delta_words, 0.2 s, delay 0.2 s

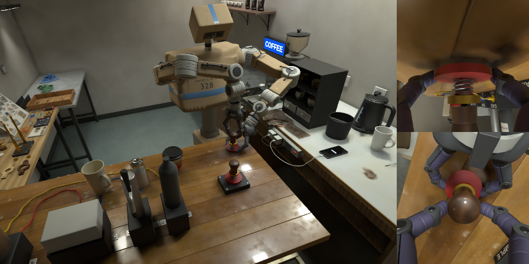R 136 633 934, -1 100 0, 68 1 -74, 34, tips 0 -24 145, 0 26 146. L 138 712 935, -62 67 -40, 54 0 -84, 60, tips 0 39 145, 0 -38 146. Base. Camera 1829, -3 55 84, 100 5 0

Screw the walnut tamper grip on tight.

R up 3 ccw 12 open 10t500493500i500506500 L down 1 tipaway 0 close 15t500457484i500558470 B500500500
